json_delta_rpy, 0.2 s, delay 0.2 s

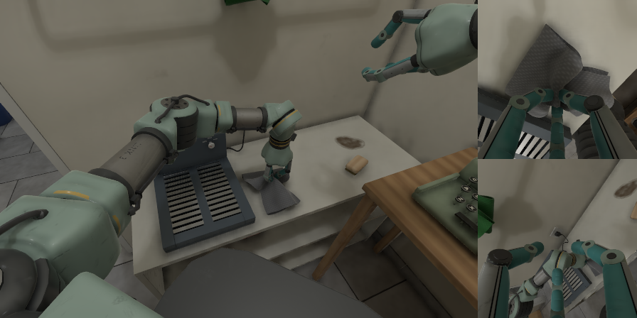R 606 -29 1104, 58 58 -57, -40 -41 -82, 47, tips 0 -31 147, 27 16 147, -27 16 146. L 600 136 696, 2 1 -100, 26 -97 -1, 7, tips 0 9 147, 10 -7 147, -11 -7 147. Head 25 45. Camera 101 34 1275, 64 30 -71, 42 -91 0

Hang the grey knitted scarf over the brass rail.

{"left": {"position": {"x": -1.3, "y": -0.2, "z": 4.7}, "rotation": {"roll": 0.2, "pitch": -0.1, "yaw": 0.0}, "grip": 0.22}}
